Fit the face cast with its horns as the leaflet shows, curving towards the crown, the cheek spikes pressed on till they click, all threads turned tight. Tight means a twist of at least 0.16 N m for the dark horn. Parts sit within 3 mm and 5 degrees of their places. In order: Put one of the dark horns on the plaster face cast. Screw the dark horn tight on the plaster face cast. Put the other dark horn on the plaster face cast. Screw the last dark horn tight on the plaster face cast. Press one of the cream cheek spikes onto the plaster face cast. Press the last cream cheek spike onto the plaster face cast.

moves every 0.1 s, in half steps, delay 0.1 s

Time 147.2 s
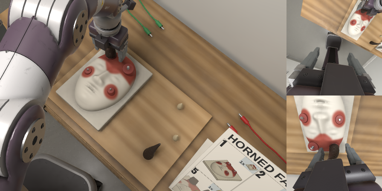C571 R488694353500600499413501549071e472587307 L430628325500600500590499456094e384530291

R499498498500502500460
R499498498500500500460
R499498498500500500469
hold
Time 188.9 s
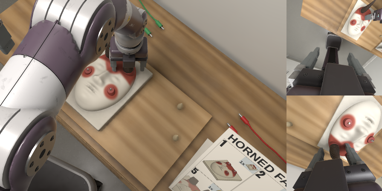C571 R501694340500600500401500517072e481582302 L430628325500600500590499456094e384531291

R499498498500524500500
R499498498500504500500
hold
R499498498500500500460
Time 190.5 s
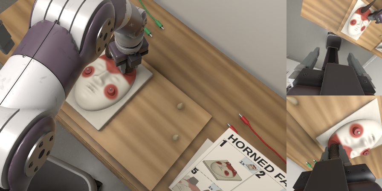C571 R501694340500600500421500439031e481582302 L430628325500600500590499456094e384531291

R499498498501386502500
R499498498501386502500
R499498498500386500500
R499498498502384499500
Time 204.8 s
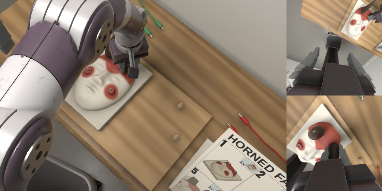C571 R501693340500600500587500549031e481582301 L430628325500600500590499456094e384531291

R500496500502386499500
R500496500500386500500
R500496500500386500500
R500496500502386499500
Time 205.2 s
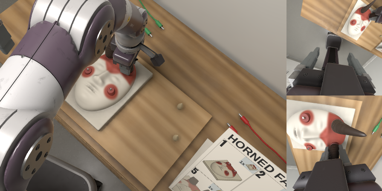C571 R501693340499600500523500597031e481582301 L430628325500600500590499456094e384531291

R500496500503388500500
R499496498503386500500
R499496498503390500500
R499498498502418499500
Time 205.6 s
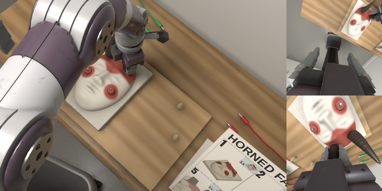C571 R501693340499600500445500584031e481582301 L430628325500600500590499456094e384531291

R499498498500450500500
R499498498500478500500
hold
hold
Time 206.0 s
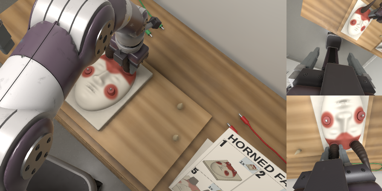C571 R502693340499600500421500562031e481582301 L430628325500600500590499456094e384531291

R499494498500500500500
R499490498
hold
R497494500
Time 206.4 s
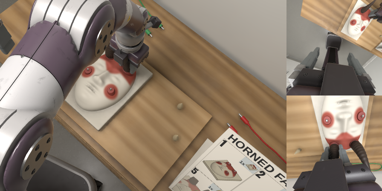C571 R502692340499600500421500562031e481581301 L430628325500600500590499456094e384531291

hold
hold
R499490498500498500500 Le495512496
R499484498
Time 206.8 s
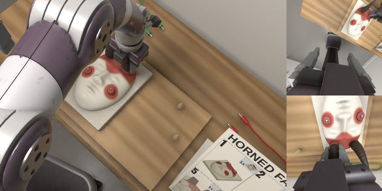C571 R501692341499600500421500562031e481581300 L430628325500600500590499456094e383532290

R499486498
R499492498
R499504498
R499510498
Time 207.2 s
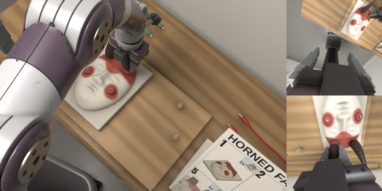C571 R501690340499600500421500561031e481580300 L430628324500600500590499456094e383532290

R499512498
R499510498
R499508498
R499506498502500499500
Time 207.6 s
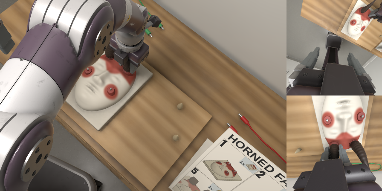C571 R502693341499600500421500561031e481582300 L430628325500600500590499456094e383532290

R499504498
hold
hold
R499500498500546500500
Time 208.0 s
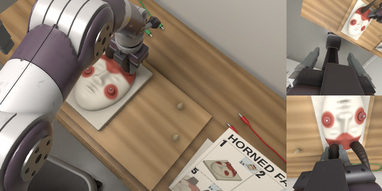C571 R501693340500600500421500561031e481582300 L430628324500600500590499456094e383533290

R497500500500592500500
R497500500500612500500
R497500500500614500500
R497500500500616500500
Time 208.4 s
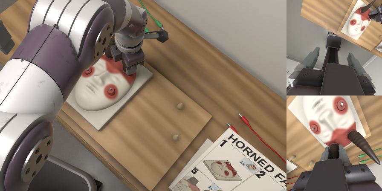C571 R502693340500600500480500598031e481582300 L430628324500600500590499456094e383533290

R498500501500616500500
R498500501500616500500
R498500501500616500500
R498500501498616501500
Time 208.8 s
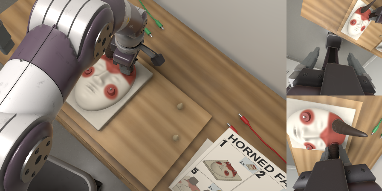C571 R502693340500600501559499581031e481582300 L430628324500600500590499456094e383533290

R498500501498616501500
R498498501500616500500
R498498501500616500500
R500498503500616500500
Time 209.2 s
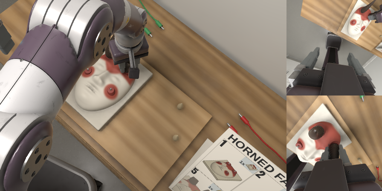C571 R501693340500600500599500512031e481582300 L430628325500600500590499456094e383533290

R500498503500616500500
R501498502500618500500
R501498502500616500500
R501498502499616498500
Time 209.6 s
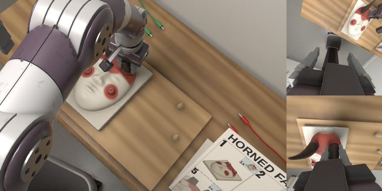C571 R501693340500600500576500435031e481583300 L430628324500600500590499456094e383533290

R501498502500616497500
R501498502500616497500
R500498500500616500500
R500498500500616500500
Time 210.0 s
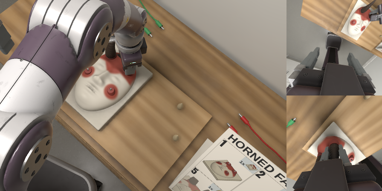C571 R501693340500600500503500400031e481583300 L430628324500600500590499456094e383533290

R500496500500616500500
R500496500499616498500
R500496500499616498500
R500496500500616500500
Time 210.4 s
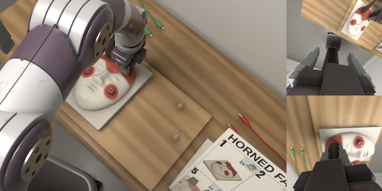C571 R501694340500600499428500431031e481583300 L430628325500600500590499456094e383533290

R500496500500614500500
R500496500500614500500
R499496498500608500500
R499496498500582500500
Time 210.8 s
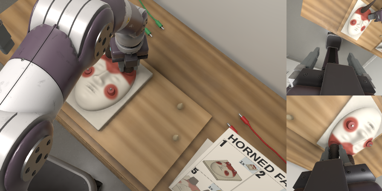C571 R501694340500600500400500504031e481583300 L430628325500600500590499456094e383533290

R499496498500550500540
R499496498500522500540
R499498498500504500524
R499498498500496500500
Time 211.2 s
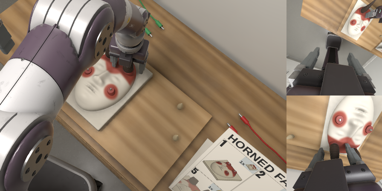C571 R502693341499600500404499526072e481582300 L430628324500600500590499456094e383532290

hold
hold
hold
R498498497500456500500
R498498497500412500500
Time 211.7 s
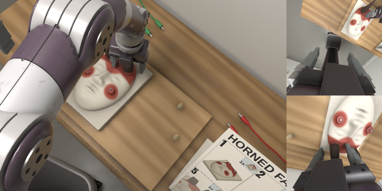C571 R502693341499600500403499523072e481582300 L430628325500600500590499456094e383532290

R499498498500392500500
R499498498500392500500
R499498498502392499500
R497498500503392500500
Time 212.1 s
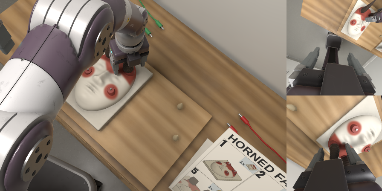C571 R502693340500600499414500449072e481582300 L430628325500600500590499456094e383532290

R499498498501392502500
R499498498500392500500
R499498498500390500500
R499498498500392500500
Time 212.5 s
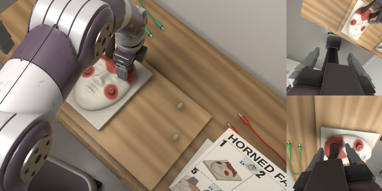C571 R502693341500600500476500403072e481582300 L430628325500600500590499456094e383532290

R499498498500392500500
R499498498500392500500
R499498498500392500500
R499498498500392500500
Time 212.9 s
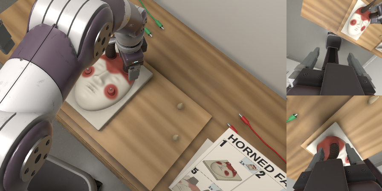C571 R502693341500600500551500414072e481582300 L430628325500600500590499456094e383532290

R499498498500392500500
R499498498501392502500
R499498498501392502500
R499498498500392500500
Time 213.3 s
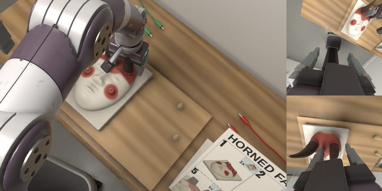C571 R502693341500600500597500475072e481582300 L430628325500600500590499456094e383532290

R499498498502392499500
R497498500502390499500
R499498498500392500500
R499498498500392500500
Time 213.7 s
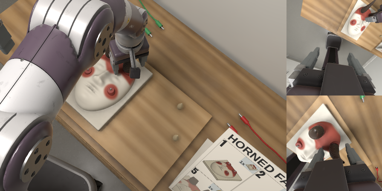C571 R502693341500600500586500551072e481582300 L430628325500600500590499456094e383532290

R499498498500392500500
R498498497502390499500
R499498498502390499500
R499498498500392500500
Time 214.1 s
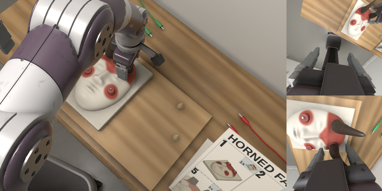C571 R502693340500600500524500597072e481582300 L430628325500600500590499456094e383532290

R497498500500392500500
R497498500501392502500
R499498498501392502500
R500498497500398500500
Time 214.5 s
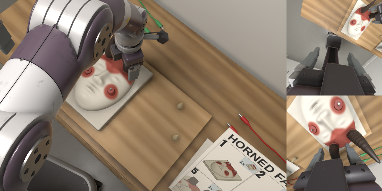C571 R501693341499600500449500586072e481583300 L430628325500600500590499456094e383532290

R499498498502436499500
R497498500502474499500
R499498498500496500500
hold
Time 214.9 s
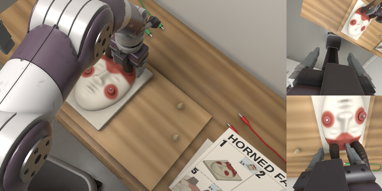C571 R501693341500600500420500559072e481583300 L430628325500600500590499456094e383532290

R499498498
R499498498500502500460
R498498497500500500460
R499498498500500500460
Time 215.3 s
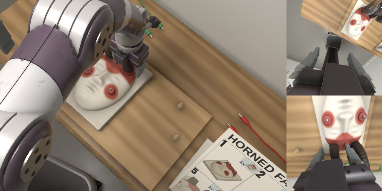C571 R502693341500600500420500560039e481583300 L430628325500600500590499456094e383532290

R499498498500500500468
R499498498500508500500
R499498498500546500500
R499498498500588500500
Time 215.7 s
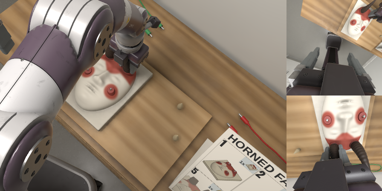C571 R502693341500600500423500564030e481583300 L430628325500600500590499456094e383532290

R499498498500610500500
R499498498500614500500
R497498500500614500500
R497498500500616500500
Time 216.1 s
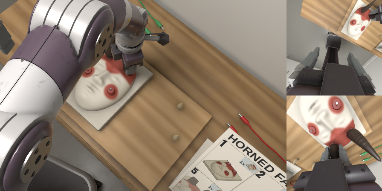C571 R502693340499600500490500600030e481582300 L430628325500600500590499456094e383532290

R497498500500616500500
R497498500498614501500
R497498500498614501500
R498498501497614500500
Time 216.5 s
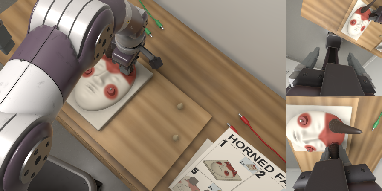C571 R502693340500600501567500574030e481582300 L430628324500600500590499456094e383533290

R498498501498614501500
R498498501500614500500
R498498501500614500500
R498498501500616500500
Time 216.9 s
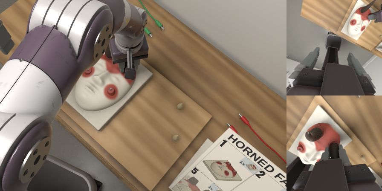C571 R501693340500600500600500501030e481583300 L430628324500600500590499456094e383533290

R500498500500616500500
R500498500500614500500
R500498500500614500500
R500498500500614500500
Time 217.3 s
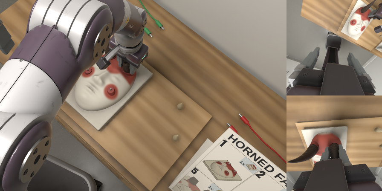C571 R501693340500600500568500427030e481583300 L430628325500600500590499456094e383533290

R500498500500616500500
R500498500500616500500
R500498500500616500500
R500498500499614498500
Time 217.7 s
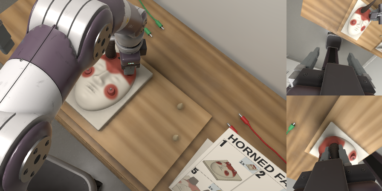C571 R501694340500600500492500400030e481583300 L430628325500600500590499456094e383533290

R502498499499614498500
R502498499500614500500
R500498497500616500500
R500498497498616501500
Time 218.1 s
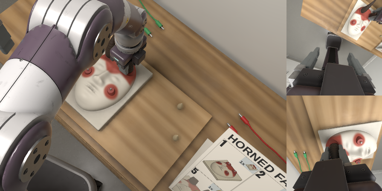C571 R501694341500600500421500438030e481583300 L430628325500600500590499456094e383533290

R499498498498616501500
R499498498498610501500
R499498498500582500500
R499498498500550500540
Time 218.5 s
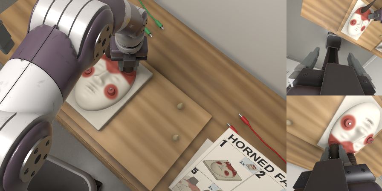C571 R501694341500600500401500513030e481583300 L430628324500600500590499456094e383532290

R499498498500520500540
R499498498500496500527
R498498497500452500500
R498498497500412500500
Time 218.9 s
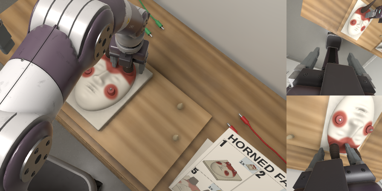C571 R502694341500600500402500522071e481583300 L430628325500600500590499456094e383532290

R499498498500392500500
R499498498500390500500
R499498498500390500500
R499498498500388500500
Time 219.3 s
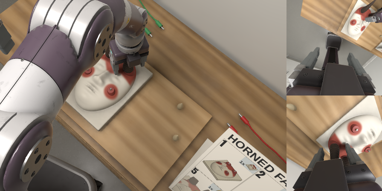C571 R502694340500600500414500448071e481583300 L430628325500600500590499456094e383532290

R499498498501390502500
R499498498501390502500
R499498498502390499500
R499498498502388499500
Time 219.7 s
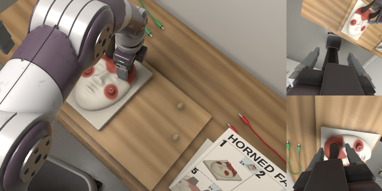C571 R502694340500600500478500403071e481583300 L430628325500600500590499456094e383532290

R499498498500388500500
R499498498500390500500
R499498498500390500500
R499496498500388500500
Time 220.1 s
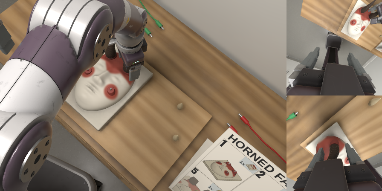C571 R502694341500600500554500416071e481583300 L430628325500600500590499456094e383532290

R499496498500390500500
R499498498500390500500
R499498498500390500500
R499498498500398500500
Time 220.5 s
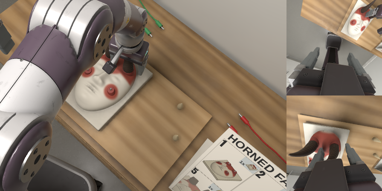C571 R502693341500600500598500481071e481583300 L430628325500600500590499456094e383532290

R499498498500434500500
R499498498500474500500
hold
hold
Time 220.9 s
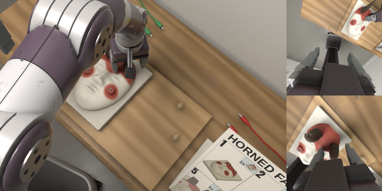C571 R502693341500600500598500521071e481583300 L430628325500600500590499456094e383532290

R499498498500502500460
R498498497500500500460
R499498498500500500460
R499498498502500499468
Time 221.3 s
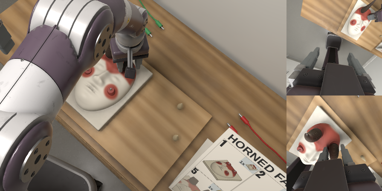C571 R501693340500600500598500520031e481583300 L430628325500600500590499456094e383532290

R502498499502508499500
R502498499500544500500
R502498499500582500500
R502498499500604500500
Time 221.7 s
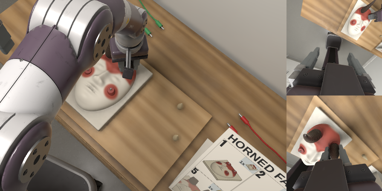C571 R501693340500600500600500500031e481583300 L430628325500600500590499456094e383533290

R502498499500610500500
R502498499500610500500
R502498499500608500500
R502498499499608498500
